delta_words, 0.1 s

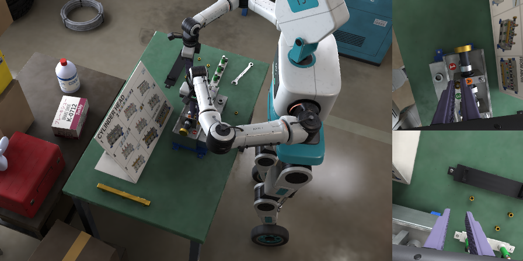R 35 1595 1417, 1 100 0, 22 0 98, 32. L 62 1534 1106, 0 100 1, -93 0 38, 12. Base. Camera 2517, 3 83 56, 100 -4 0

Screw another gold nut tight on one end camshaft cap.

R right 0 L down 2 cw 28 close 12 B500500500
